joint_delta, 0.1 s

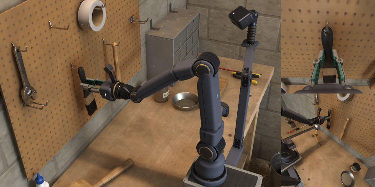R joints 5 1 7 129 4 -36 -9, 618 8 386, 100 -1 -7, 0 -100 9, 23. Camera -180 1022 1184, 40 -73 -56, -89 -46 -4

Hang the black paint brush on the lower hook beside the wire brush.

R497521504491505474525477
